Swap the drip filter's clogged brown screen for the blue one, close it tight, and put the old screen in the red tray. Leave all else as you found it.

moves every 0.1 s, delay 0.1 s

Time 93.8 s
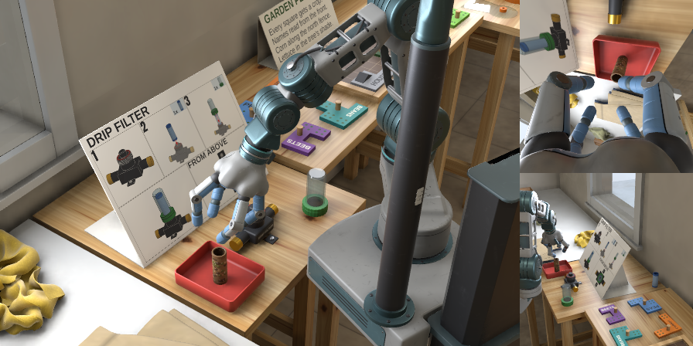C537 R478736529458589484516490402062t500459658i540500657m500541657r459500657e564642564

R493484523483543493500
R492485524482546493500
R491485525482546494500
R492485525482546495500
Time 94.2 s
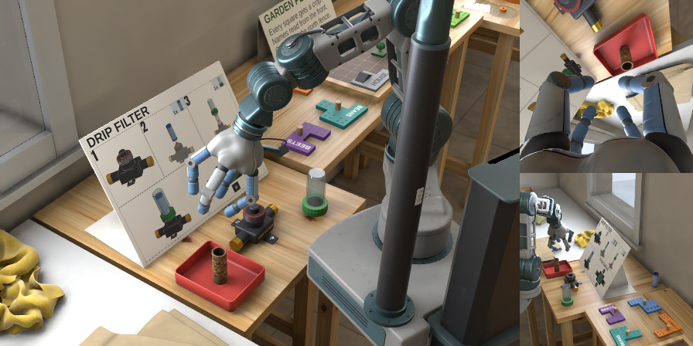C537 R476730537458590487460469413062t500459658i540500657m500541657r459500657e565641565

R492485524482547495500e503502500
R492485524482547496500
R493485524482546497500
R492485525482547497500
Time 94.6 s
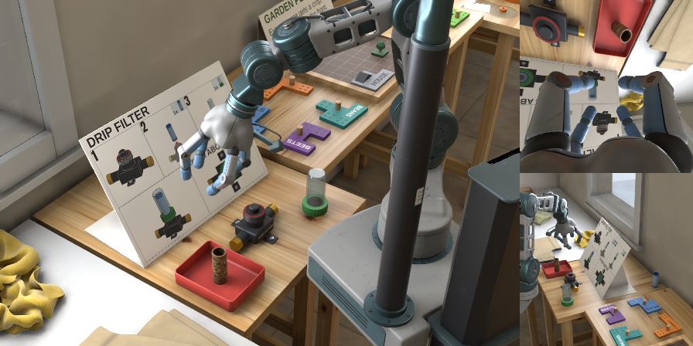C537 R472723549458590493412457479063t500459658i540500657m500541657r459500657e567642566

R491485524482547498500
R492485524482546499500
R492485525482546499500
R492485525482547500500
